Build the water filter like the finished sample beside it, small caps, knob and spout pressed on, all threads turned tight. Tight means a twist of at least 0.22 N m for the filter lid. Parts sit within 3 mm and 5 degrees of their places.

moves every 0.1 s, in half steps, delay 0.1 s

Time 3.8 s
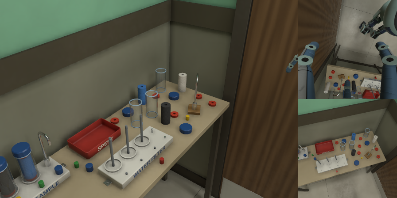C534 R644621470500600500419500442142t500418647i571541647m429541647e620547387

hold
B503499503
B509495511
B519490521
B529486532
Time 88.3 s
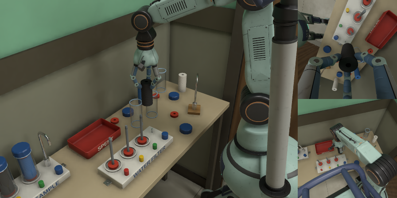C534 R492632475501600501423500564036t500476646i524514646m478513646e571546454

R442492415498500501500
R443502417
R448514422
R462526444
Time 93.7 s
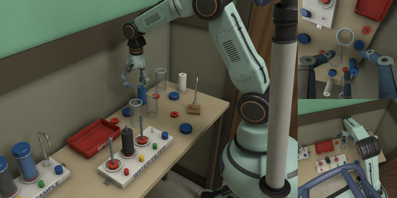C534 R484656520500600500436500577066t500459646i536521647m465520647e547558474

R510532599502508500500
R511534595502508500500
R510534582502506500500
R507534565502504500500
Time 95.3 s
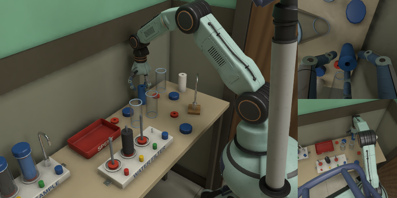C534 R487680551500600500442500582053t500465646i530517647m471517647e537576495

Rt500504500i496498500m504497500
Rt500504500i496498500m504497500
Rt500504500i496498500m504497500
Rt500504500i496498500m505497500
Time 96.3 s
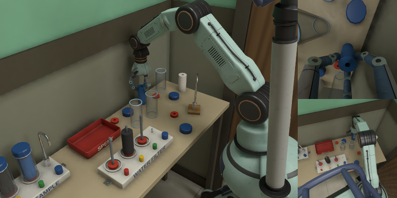C534 R487680551500600500442500582038t500472646i524514646m478512647e537576495

Ri484491493m517491492
hold
R500484500
R500458500
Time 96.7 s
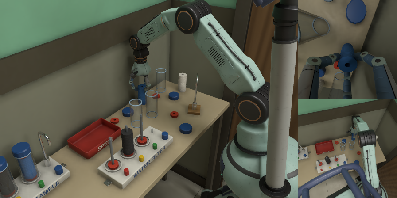C534 R487680551500600500442500582036t500473646i524513646m479512646e537576495

R499428496
R500404490
R500394475
R501398459
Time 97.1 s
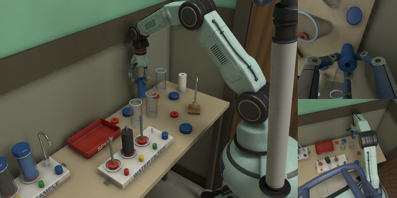C534 R486666550500600500442500582036t500473646i524513646m479512646e541571491

R501408443
R501418426
R501430416
R501438408
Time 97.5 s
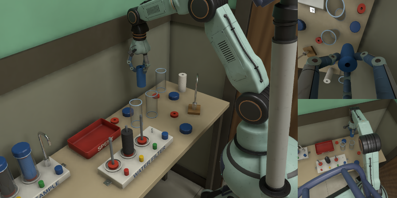C534 R487646538500600501442500582036t500473646i524513646m479512646e547561480

R502450402
R503458398
R502464394
R502472392
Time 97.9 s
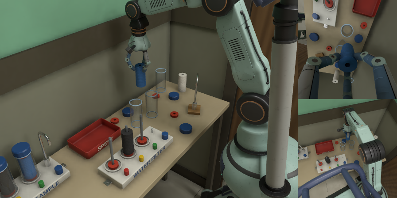C534 R487635517500600501442499582036t500473646i524513646m479512646e556552467

R503478390
R501484389
R501490389
R501496389
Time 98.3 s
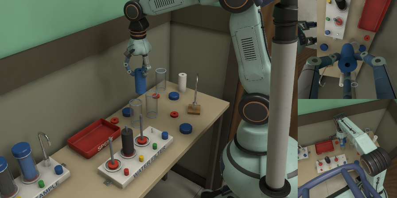C534 R488630493500600501442499582036t500473646i524513646m479512646e564548458

R503504396
R502512410
R500522436
R499532471
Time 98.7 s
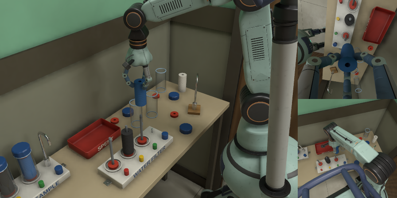C534 R489630471501600501442499582036t500473646i524513646m479512646e570546454

R500530492
R500514500
R500502500500498502500
hold
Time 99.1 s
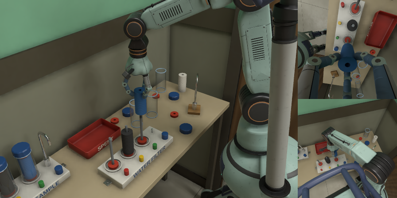C534 R489636467501600500442500582036t500473646i524513646m479512646e569546454

R500500500500500500500
R498504500
R498508500498500500500
R498512500
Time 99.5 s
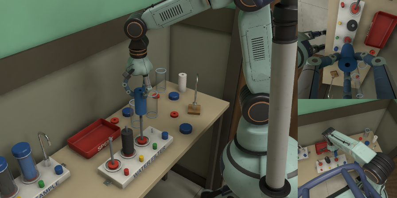C534 R488636467500600500442500581036t500473646i524513646m479512646e569546454

R500514500
R500512500i483492493m516492493
R500510500
hold
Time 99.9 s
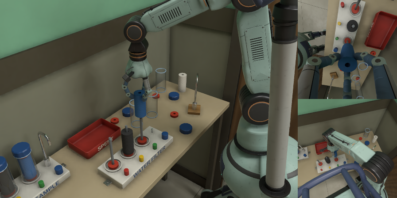C534 R488639467500600500442501581036t500473646i524513646m479512646e568546454

hold
R500504500
R500524500
R500548500
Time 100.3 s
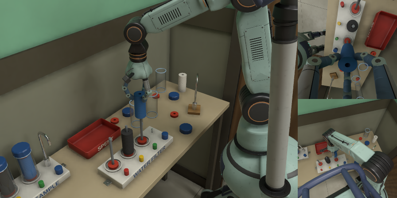C534 R488640467500600500442500581036t500473646i523513646m478512646e568547454

R500572500
R502588499
R502592499
R502586500
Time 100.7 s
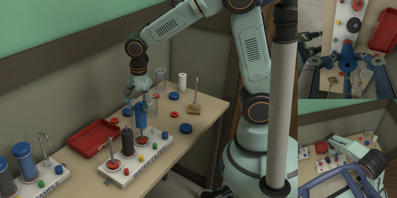C534 R488655467500600500442501581036t500473646i523513646m478512646e561548455

R500568500
R500546500
R500522498
hold
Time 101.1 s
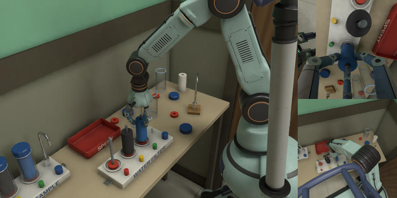C534 R488670467501600500442501581036t500473646i523513646m478512646e553552456

hold
hold
R500500500t500506498i492496497m509496497
R502500500500502500500t500501500i499500500m501500500
Rt500498500i502501500m498501500
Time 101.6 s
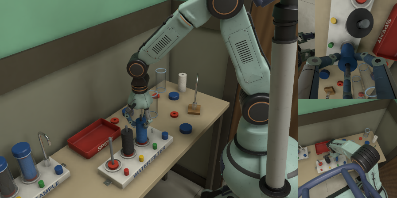C534 R488671467500600500442500582037t500473646i524514646m478512646e553552456

R500500500500498500500t500496500i503502500m496502500
R500496500t500489500i509505500m488506500
R500490500t500487501i512507500m487508500
R500470500t500491501i509505500m490506500
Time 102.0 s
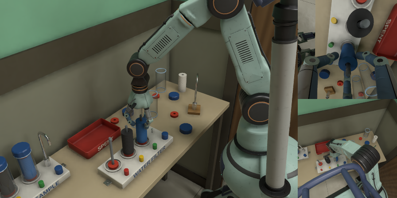C534 R488670467500600500442500581051t500465646i529517646m471516647e553552456

R500452502i504502500
R507450516500498500500m499501500
R515456534500496500500
R527468560500492500500
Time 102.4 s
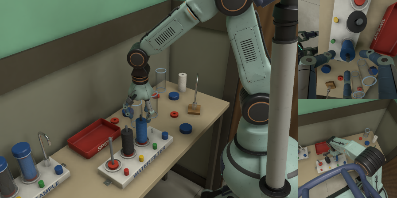C534 R489661469500600500441500581066t500459647i536520646m464520647e558549456

R538478585500490500500
R545488597500488498500
R547494599500488498500
R546498601502488499500
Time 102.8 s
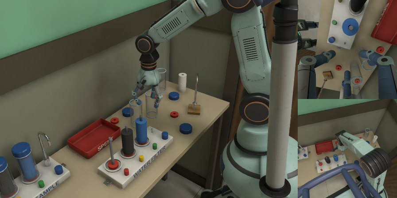C534 R498656487500600499435501576066t500459647i536520647m464521647e564548457

R546500601502486499500
R548502602500486498500
R546504601500486500500
R546506601502486500500
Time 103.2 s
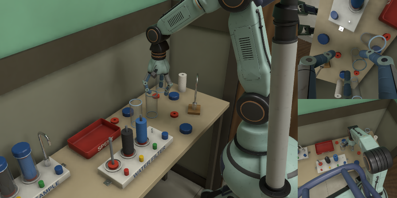C534 R508656509500600498427501569066t500459647i536520647m464521647e564548461

R546508601502488499500
R546510601502488499500
R546512601502486499500
R546512601502486499500
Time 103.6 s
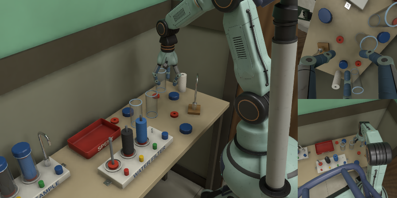C534 R518658530500600499421501561066t500459647i536520647m464521647e562551470

R546514601502488499500
R546516601502488499500
R544518601502488500500
R545520599502488500500
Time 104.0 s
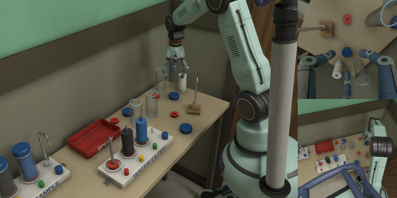C534 R528661552500600499415500553066t500459647i536520647m464521647e560556482

R545524599500486498500
R543528596500486498500
R539532587502488500500
R530534564502492500500
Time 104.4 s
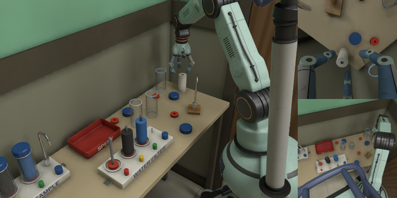C534 R538666573500600499410501544066t500459647i536520647m464521647e560564498

R519532541
R508520518502498499500
hold
hold
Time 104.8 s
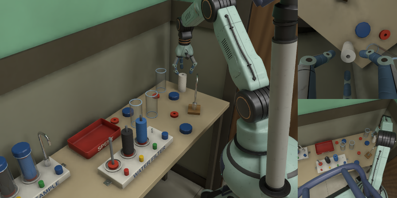C534 R541671581500600499409501542066t500459647i536520647m464521647e561570507

hold
R498520500t500506500i496498500m505497500
R496540499501500502500
R496544499t500506500i496498500
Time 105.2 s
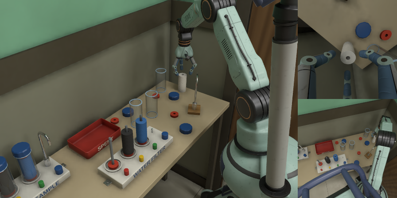C534 R541674581500600500409500542062t500462647i534520647m466520647e561571507

R499536498t500506500i496498500m505497500
R500520500t500506500i496498500m505497500
Rt500506500i496498500
Rt500506500i496498500m505497500
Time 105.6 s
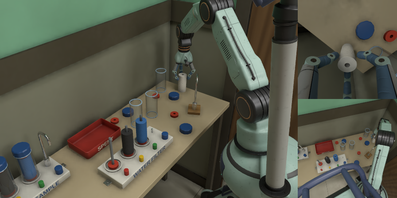C534 R541680581499600500409499542049t500469647i530517647m472516647e560573509

Rt500506500i496498500m505497500
Rt500506500i496497500m505497500
Rt500506500i496497500m505497500
R500496498t500502499i499499499m502499499
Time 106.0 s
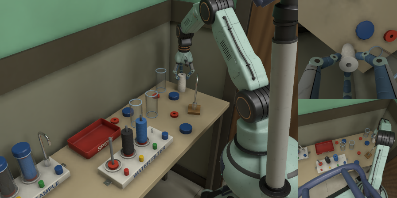C534 R541680581499600500409499542039t500475647i526515647m476514647e560573509

R497474495t500506497i493496497m508495496
R494450490t500511495i487492494m514492493
R485428474t500514494i483490493m517490492
R476416453
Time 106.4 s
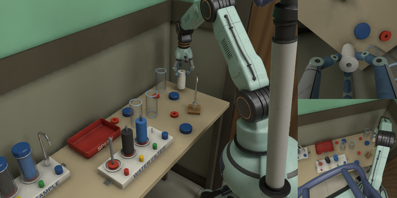C534 R540673579499600500409499542036t500477646i525514646m478513646e561570506

R465420437
R461430427
R457440420498498500500
R456446416
